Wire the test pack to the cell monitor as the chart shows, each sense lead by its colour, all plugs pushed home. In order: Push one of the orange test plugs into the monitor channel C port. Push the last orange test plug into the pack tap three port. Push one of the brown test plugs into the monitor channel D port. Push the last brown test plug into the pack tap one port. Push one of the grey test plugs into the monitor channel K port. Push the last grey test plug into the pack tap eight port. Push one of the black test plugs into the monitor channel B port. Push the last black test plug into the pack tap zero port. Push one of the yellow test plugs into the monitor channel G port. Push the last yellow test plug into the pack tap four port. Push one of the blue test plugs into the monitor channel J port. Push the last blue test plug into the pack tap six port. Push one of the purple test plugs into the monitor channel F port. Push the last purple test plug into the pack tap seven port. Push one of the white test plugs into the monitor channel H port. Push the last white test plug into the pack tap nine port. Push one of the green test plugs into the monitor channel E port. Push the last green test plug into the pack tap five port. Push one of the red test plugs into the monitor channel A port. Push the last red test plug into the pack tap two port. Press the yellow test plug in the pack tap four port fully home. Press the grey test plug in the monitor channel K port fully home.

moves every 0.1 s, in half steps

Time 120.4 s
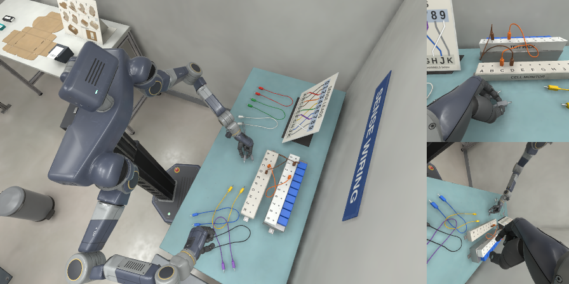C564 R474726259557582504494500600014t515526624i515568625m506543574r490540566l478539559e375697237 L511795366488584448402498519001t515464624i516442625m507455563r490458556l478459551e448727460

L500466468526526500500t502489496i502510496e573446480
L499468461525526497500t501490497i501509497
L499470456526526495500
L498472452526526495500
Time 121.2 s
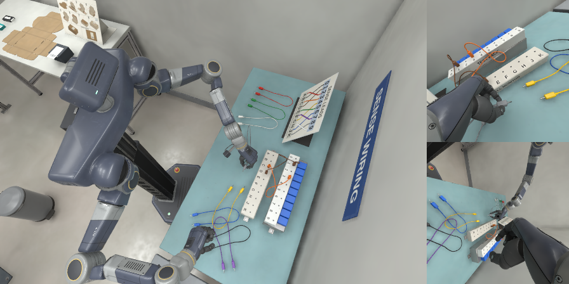C564 R473726258557582504494500600014t515526624i515568625m506543574r490540566l478539559e375697237 L510783347483598491415490552002t516464624i516441625m507455563r490457556l478458551e476706438

L497478434523526486500
L496480431521524485500
L496482431522524483500
L494482430520524482500
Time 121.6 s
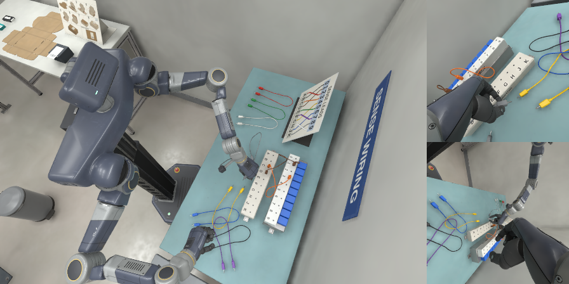C564 R473726258557582504494500600014t515526624i515568625m506543574r490540566l478539559e375697237 L510779332494599510426489566002t516464624i516441625m507455563r490457556l478458551e483699419

L495484429519524480500t501490497i502511496e506488407
L494486430519522480500t501491497
L493488432518522477500t502490496
L494488435516524476500t501490497i501510497
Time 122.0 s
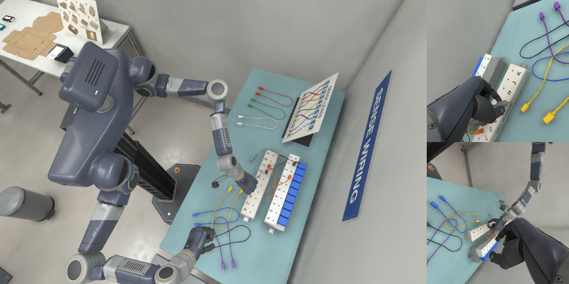C564 R473726258557582504494500600014t515526624i515568625m506543574r490540566l478539559e375697237 L510776317512596524436489576002t516465624i516442625m507455563r490457556l478458551e482696399

L493492437514524476500t501489497
L494494441512524475500
L495496444511524474500t501487496i502513495
L495500448510522471500t502485495i503516494
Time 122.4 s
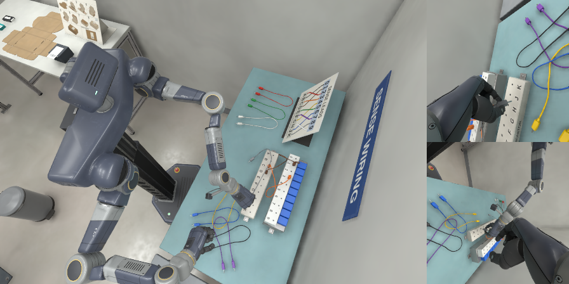C564 R473726258557582504494500600014t515526624i515568625m506543574r490540566l478539559e375697237 L510775304535589530449491586001t516464624i516441625m507455563r490457556l478458551e478695384

L495506455508522471500t501483494i503518493
L494510463505522472500t501485495i503515495
L495514470503522471500t501487496i502513496
L498522478501522470500t501490496i502511496
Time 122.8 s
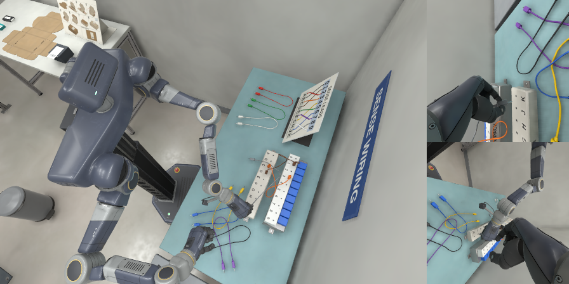C564 R473726258557582504494500600014t515526624i515568625m506543574r490540566l478539559e375697237 L510777294557578526463496593001t516464624i516441626m507455563r490457556l478458551e473697375

L499526487501522472500t500491497i501510496
L500522496499518476500
L498516499498512484500
L497510503499506493500t501490497
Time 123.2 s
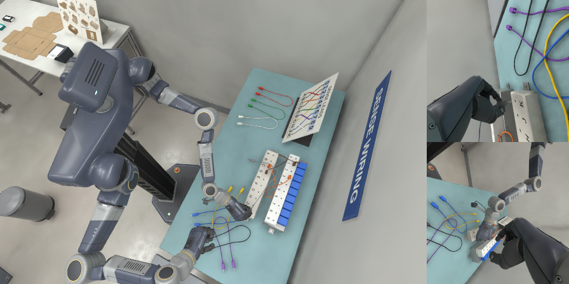C564 R473726258557582504494500600014t515526624i515568625m506543574r490540566l478539559e375697237 L511782292573566517475502597002t516465624i516442625m507455563r490457556l478458551e471701372

L498502504499502497500
hold
hold
hold
hold
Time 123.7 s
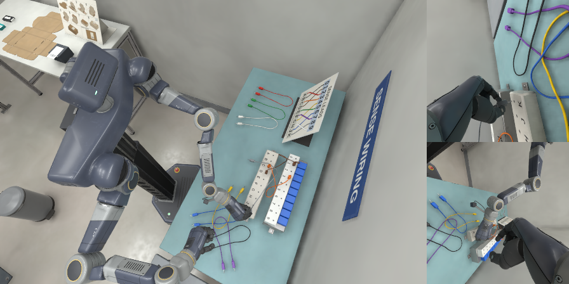C564 R473726258557582504494500600014t515526624i515568625m506543574r490540566l478539559e375697237 L511782292574566517476502597002t516465624i516442625m507455563r490457556l478458551e471701372

hold
L498496504
hold
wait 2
L499504502506500496500
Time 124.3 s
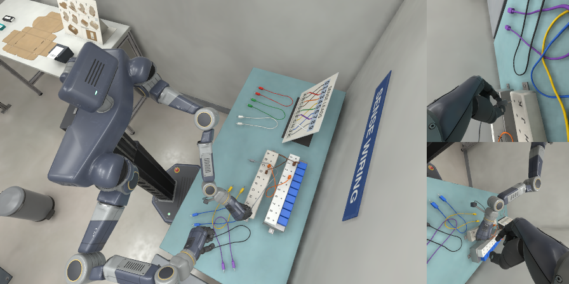C564 R473726258557582504494500600014t515526624i515568625m506543574r490540566l478539559e375697237 L511782292574566517476502597002t516465624i516442625m507455563r490457556l478458551e471701373

L499510502509500493500
L497512501507500494500
L497508501
L498506504
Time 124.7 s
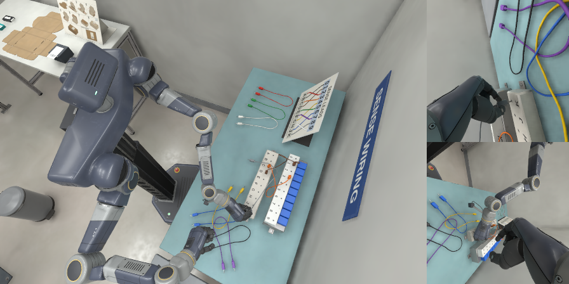C564 R473726258557582504494500600014t515526624i515568625m506543574r490540566l478539559e375697237 L511784292576562520476498597002t516465624i516442625m507455563r490457556l478458551e469703370

L498506504
hold
L497502503t501489497i502510497
Lt501487496i502513496
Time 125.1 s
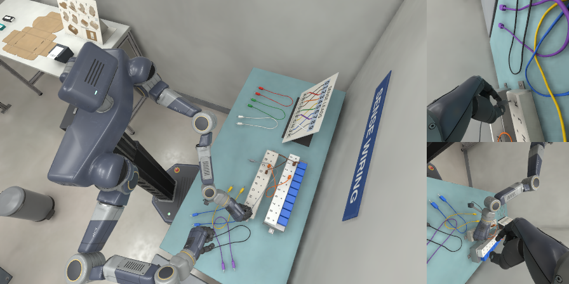C564 R473726259557582504494500600014t515526624i515568625m506543574r490540566l478539559e375697237 L511785292576562520476499597002t516465624i516442625m507455563r490457556l478458551e469703370

Lt501484495i502515495
Lt501483494i503518493
L498504504t502477491i504523490l501500501
L496512509t504467483i507534481
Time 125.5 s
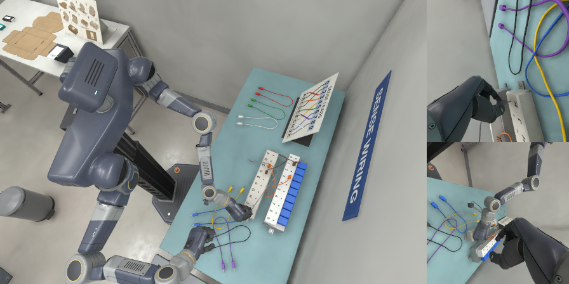C564 R473726258557582504494500600014t515526624i515568625m506543574r490540566l478539559e375697237 L511785292576562519476499597000t516463624i517441625m507455563r490457556l478458551e469703370

L495520513t505465481i507535479
L495532517i506537478
L497538518t505466482i508536479
L496534516t505466482i508537479
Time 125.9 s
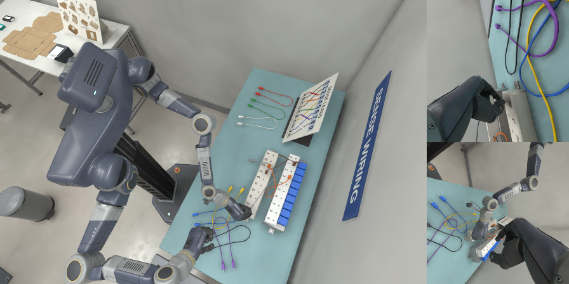C564 R473726258557582504494500600014t515526624i515568625m506543574r490540566l478539559e375697237 L511789293577561519477500597000t515460622i515439626m507455563r490457556l478458551e468706370

L497520512t505469483
L497510512
hold
Lt503472485
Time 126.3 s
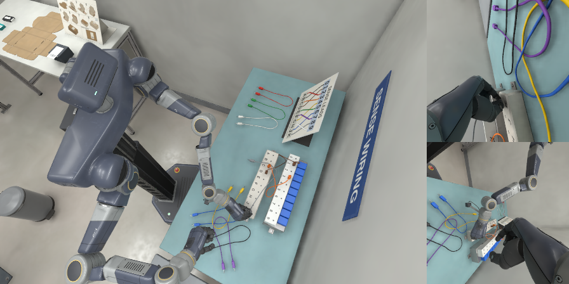C564 R473726258557582504494500600014t515526624i515568625m506543574r490540566l478539559e375697237 L511790293577561519477500597000t517457622i515438626m507455563r490457556l478458551e468707370

hold
L497508512503498503500
hold
L498508510t501480490i506533485
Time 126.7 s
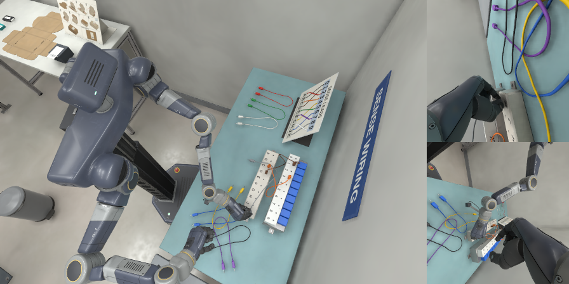C564 R473726258557582504494500600014t515526624i515568625m506543574r490540566l478539559e375697237 L511790293576562519476499597000t517457622i515437626m507455563r490457556l478458551e468707370

L499504502500500500500t500493497i502512497
L500498496t500501500i500499500
L500496496500500500500t500501500i500498500
Lt500501500i499497500
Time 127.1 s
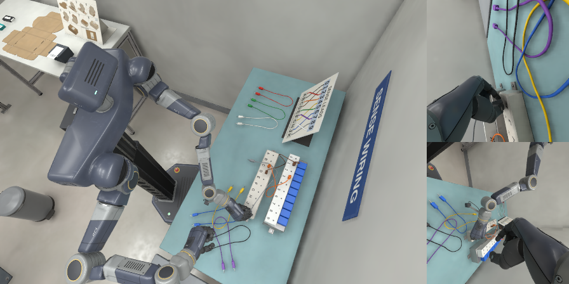C564 R474726259557582504494500600014t515526624i515568625m506543574r490540566l478539559e375697237 L511790293577561519476500597001t516461623i515435626m507455563r490457556l478458551e467707369

Lt500502499i499496499
L499498502t500510500i500496499m500502503r500501502l501502502
Lt499513501i500498499m500501503r500502506l501503503
L497496503t499510502m499501509r500502506l500502506
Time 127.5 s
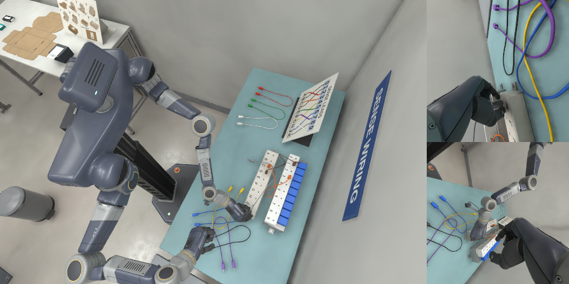C564 R473726258557582504494500600014t515526624i515568625m506543574r490540566l478539559e375697237 L511790292577561519476500597009t516467623i515432625m507456565r490458558l479460552e467707369

L490480503t499504501i500501500m499501507r500501502
L482462501m500502504r500500502l500500503e513482510
L481454505494492504500m500500502r500500503l500500502
L482454508488484508500m500499502
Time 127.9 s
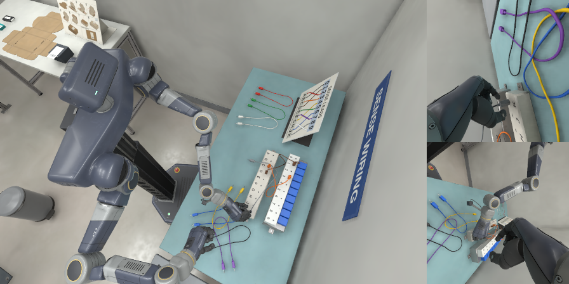C564 R473726258557582504494500600014t515526624i515568625m506543574r490540566l478539559e375697237 L508783292575563519474501597014t515474624i515432625m506458572r490460563l478461558e470703371

L488464508482478512500m500499502l500500501
L493474506479476515500r500500502
L497482507479474515500m500499501e503484499
L499482508479472515500e502480496
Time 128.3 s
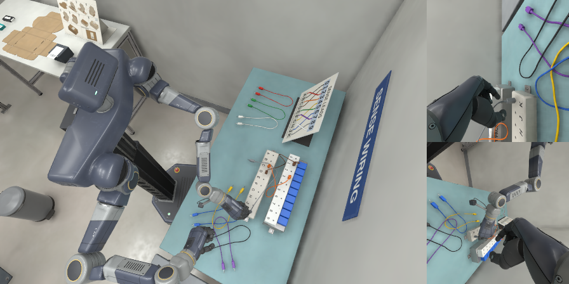C564 R473726258557582504494500600014t515526624i515568625m506543574r490540566l478539559e375697237 L506778293566572521460510591015t515474624i515432625m506457573r490460566l478461559e472700373

L498484510479474515500e504490502
L499486513479474515500
L499486513479472513500
L501486513479472513500e503486499
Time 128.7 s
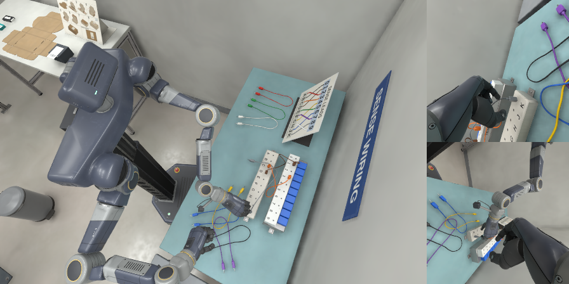C564 R473726258557582504494500600014t515526624i515568625m506543574r490540566l478539559e375697237 L506775295553582521441518578015t515474624i515432625m506456574r490460566l478461559e473698374

L501488513478472512500e504484502
L501488513478472512500
L500490515479472513500
L502490516479472513500
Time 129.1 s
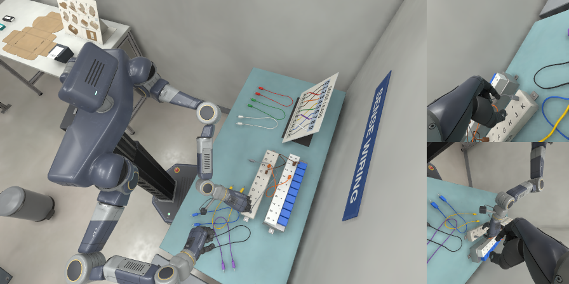C564 R473726258557582504494500600014t515526624i515568625m506543574r490540566l478539559e375697237 L506773298540590517423522560015t515474624i515432625m506456574r490460566l478461559e474696376

L503490519479472513500
L503492519478472511500
L501492518478472511500
L503494519480472511500
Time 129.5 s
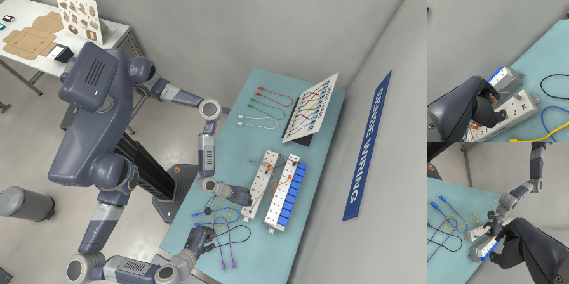C564 R473726258557582504494500600014t515526624i515568625m506543574r490540566l478539559e375697237 L507772301527596508409522536015t515474624i515432625m506456574r490460566l478461559e476698380

L503494519480470511500
L502496520480470511500
L502496520480470511500
L502496520478470511500
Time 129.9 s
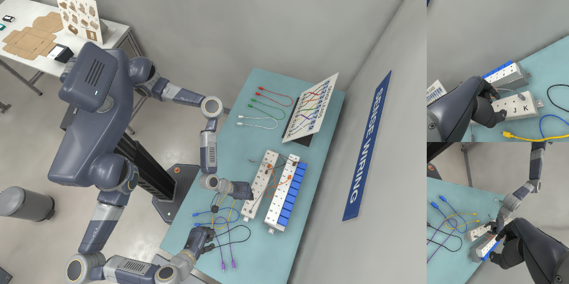C564 R473726258557582504494500600014t515526624i515568625m506543574r490540566l478539559e375697237 L507771304517598498402517511015t515474624i515432625m506456574r490460566l478461559e477699383

L504496521479470509500
L504496521481470509500
L505498524481470509500
L504500523481470509500
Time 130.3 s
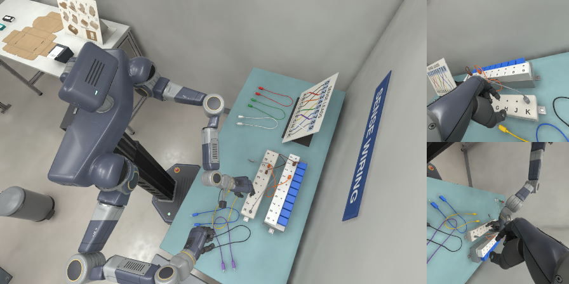C564 R473726258557582504494500600014t515526624i515568625m506543574r490540566l478539559e375697237 L509771308512598487401511489015t515474624i515432625m506456574r490460566l478461559e478701388

L504500523481470509500
L504498521481470509500
L505498524481470509500
L504500523482470508500
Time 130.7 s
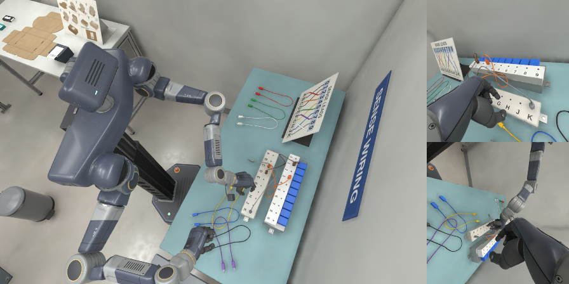C564 R473726258557582504494500600014t515526624i515568625m506543574r490540566l478539559e375697237 L510771312509597476406500466015t515474624i515432625m506456574r490460566l478461559e479704392

L504502523482468508500e498522516
L503502525482468508500
L503502525482468508500
L505502524484468508500
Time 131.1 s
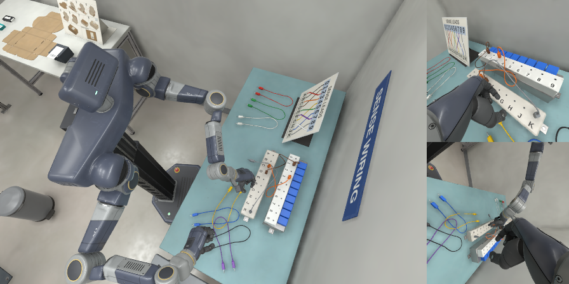C564 R473726258557582504494500600014t515526624i515568625m506543574r490540566l478539559e375697237 L511771317511592463419487443015t515474624i515432625m506456574r490460566l478461559e479708397

L505502524484468508500
L504502523484468508500
L504502523484468508500
L503502525484468508500
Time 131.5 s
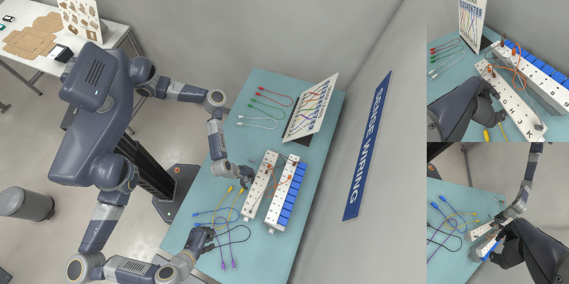C564 R473726258557582504494500600014t515526624i515568625m506543574r490540566l478539559e375697237 L513772320514589456434476429015t515474624i515432625m506456574r490460566l478461559e479711400

L503504525484468508500
L504504523484468508500
L505502524484466507500
L504504523484466507500
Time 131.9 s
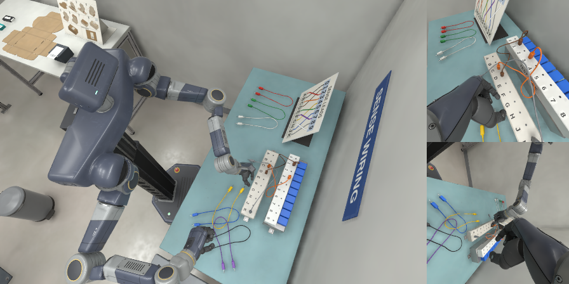C564 R473726258557582504494500600014t515526624i515568625m506543574r490540566l478539559e375697237 L514772325522583449458461418015t515474624i515432625m506456574r490460566l478461559e478714404

L504504523485468509500
L504504523485468509500
L504504523486466507500
L502504520488468508500e491520507
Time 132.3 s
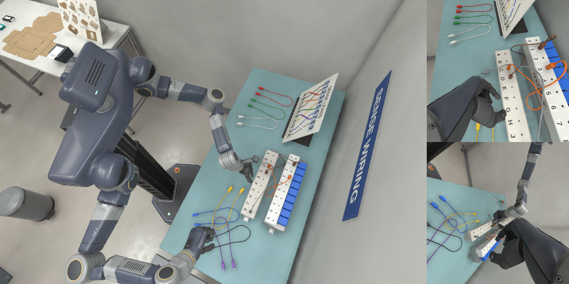C564 R473726258557582504494500600014t515526624i515568625m506543574r490540566l478539559e375697237 L516774330530579447482450415015t515474624i515432625m506456574r490460566l478461559e476717407

L501502513491480505500
hold
hold
hold
hold
